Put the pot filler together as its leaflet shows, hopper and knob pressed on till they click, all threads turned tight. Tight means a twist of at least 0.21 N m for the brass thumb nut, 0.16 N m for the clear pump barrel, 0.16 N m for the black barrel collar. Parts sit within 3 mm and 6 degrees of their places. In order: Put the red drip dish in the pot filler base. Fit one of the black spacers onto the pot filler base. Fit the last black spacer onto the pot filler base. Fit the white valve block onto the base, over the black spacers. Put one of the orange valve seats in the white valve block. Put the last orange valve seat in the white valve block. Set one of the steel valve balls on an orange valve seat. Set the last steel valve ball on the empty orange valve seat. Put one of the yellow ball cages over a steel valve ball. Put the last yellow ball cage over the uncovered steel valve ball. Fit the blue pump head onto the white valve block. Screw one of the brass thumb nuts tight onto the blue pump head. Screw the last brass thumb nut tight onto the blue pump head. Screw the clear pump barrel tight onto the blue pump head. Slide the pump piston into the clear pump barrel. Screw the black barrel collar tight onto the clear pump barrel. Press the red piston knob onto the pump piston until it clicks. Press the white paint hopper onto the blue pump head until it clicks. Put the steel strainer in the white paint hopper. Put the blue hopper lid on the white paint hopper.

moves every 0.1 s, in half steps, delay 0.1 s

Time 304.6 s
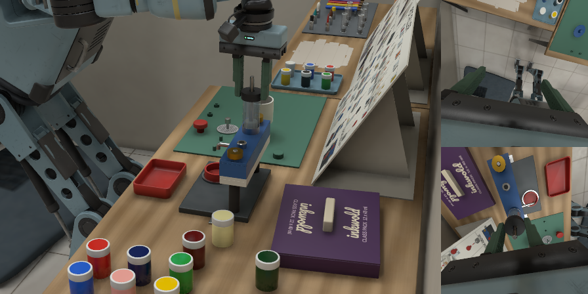C527 R511629559499600500408499539038e436585564 L502590739500600499475499403110e492564810

hold
hold
R501500501500500500510
hold
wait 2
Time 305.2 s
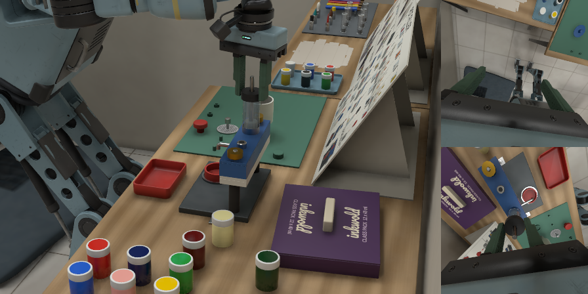C527 R511629559499600500414499551038e436585564 L502590739500600499475499403110e492564810

hold
hold
hold
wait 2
R500480500
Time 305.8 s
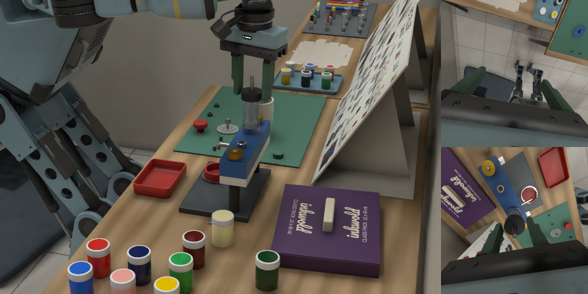C527 R511629559499600500414499552048e436585565 L502590739500600499475499403110e492564810

R500456500
R499436507
R493434518499498499500
R482456541499496499500
